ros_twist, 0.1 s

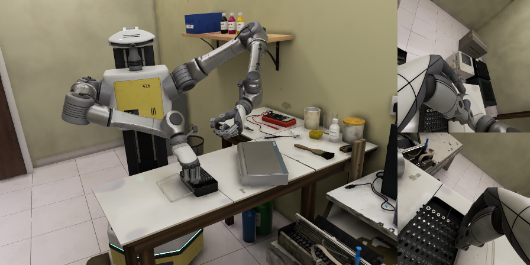R 627 159 42, 0 1 -100, 97 26 1, 0, tips 19 45 120, 20 57 123, 7 47 75, -11 45 67. L 602 250 230, 4 -97 -23, -92 -13 37, 5, tips 17 -35 123, 18 -66 124, 7 -47 80, -11 -44 71. Base. Camera 1689 17 649, -92 15 -36, 19 98 -6

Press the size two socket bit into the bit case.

right_twist: {linear: {x: 0.003, y: 0.001, z: 0.078}, angular: {x: 0.00, y: 0.00, z: 0.00}}
right_gripper: {position: 0.000}
right_thumb: {thumb_x: -0.010, thumb_y: 0.010, thumb_z: 0.003}
right_index: {index_x: 0.000, index_y: 0.000, index_z: 0.000}
right_middle: {middle_x: 0.000, middle_y: 0.000, middle_z: 0.000}
right_ring: {ring_x: 0.000, ring_y: 0.000, ring_z: 0.000}
left_twist: {linear: {x: 0.006, y: 0.002, z: -0.004}, angular: {x: 0.00, y: 0.00, z: 0.00}}
left_gripper: {position: 0.005}
left_thumb: {thumb_x: 0.000, thumb_y: 0.000, thumb_z: 0.000}
left_index: {index_x: 0.000, index_y: 0.000, index_z: 0.000}
left_middle: {middle_x: 0.000, middle_y: 0.000, middle_z: 0.000}
left_ring: {ring_x: 0.000, ring_y: 0.000, ring_z: 0.000}
cmd_vel: {linear: {x: 0.000, y: 0.000}, angular: {z: 0.00}}
